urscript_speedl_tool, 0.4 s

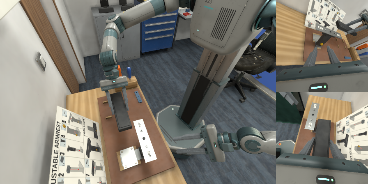R -97 562 392, 18 81 -56, -95 0 -30, 64. L 172 596 225, -80 58 16, -27 -57 78, 43. Base. Camera 809, -1 74 68, 100 1 0

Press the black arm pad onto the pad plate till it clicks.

speedl(in_tool([0.193, -0.090, 0.106, -0.03, 0.00, 0.03]), a=5) # right
rq_move(148) # right
speedl(in_tool([0.000, -0.001, 0.000, 0.00, 0.00, 0.00]), a=5) # left
rq_move(169) # left
set_base([0.000, 0.000, 0.000])
